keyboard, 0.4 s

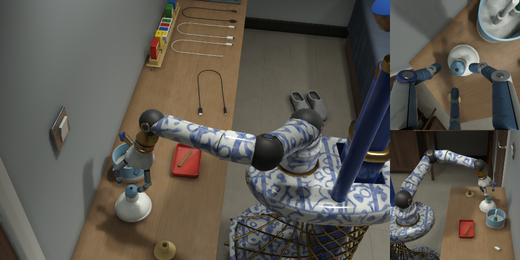R -172 1108 864, -29 95 -8, 92 30 25, 62, tips 0 -39 147, 34 19 147, -34 19 146. Base. Camera 1257, 2 71 70, 100 -2 0

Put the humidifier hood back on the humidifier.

> a2 f55 s1 x11 thumb 0 7 0 index -4 -2 0 middle 4 -2 0
